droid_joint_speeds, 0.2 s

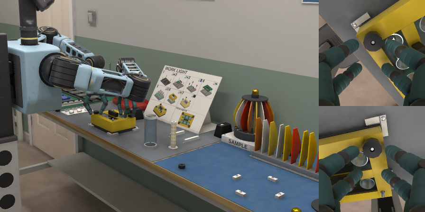R joints 73 15 -75 85 -108 98 -12, 482 -14 80, 0 0 -100, -19 -98 0, 32, tips 18 -23 131, 19 25 131, -19 21 130, -19 -21 130. L joints 105 37 -113 118 -86 72 45, 391 101 80, 0 0 -100, 84 -54 0, 33, tips 18 25 131, 19 -24 131, -19 -22 130, -19 22 130. Torso joints 652. Base. Camera -575 -1484 604, 63 74 -26, 77 -64 2

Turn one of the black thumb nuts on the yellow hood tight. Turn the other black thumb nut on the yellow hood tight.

[0.00, -0.01, -0.03, -0.02, 0.00, -0.01, -0.12, 0.72, 0.000, 0.000, 0.000, 0.000, 0.000, 0.000, 0.000, 0.000, 0.000, 0.000, 0.000, 0.000, -0.04, -0.04, 0.01, -0.07, -0.01, 0.00, 0.57, 0.72, 0.000, 0.000, 0.000, 0.000, 0.000, 0.000, 0.000, 0.000, 0.000, 0.000, 0.000, 0.000, 0.000, 0.000, 0.000, 0.00]
